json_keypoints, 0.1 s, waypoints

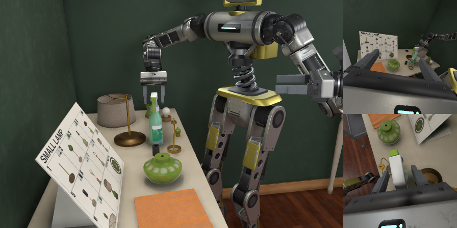R 381 -153 212, 33 43 -84, 79 -61 -1, 60. L 322 381 372, 53 -85 -7, -85 -53 0, 107. Base. Camera 1020 806 570, -57 -75 -34, -79 61 -2
{"right": {"points": [341.8, -204.7, 313.1, 349.3, -128.1, 212.6, 412.8, -177.1, 212.1]}, "left": {"points": [258.4, 482.7, 381.0, 267.6, 347.4, 372.6, 375.7, 414.8, 372.1]}, "base": [0.0, 0.0, 0.000]}

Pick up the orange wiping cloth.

{"right": {"points": [334.8, -214.6, 333.2, 342.3, -138.1, 232.7, 405.9, -187.0, 232.2]}, "left": {"points": [271.0, 467.3, 364.0, 301.4, 342.6, 348.6, 379.7, 398.5, 351.1]}, "base": [0.5, 0.1, 0.001]}
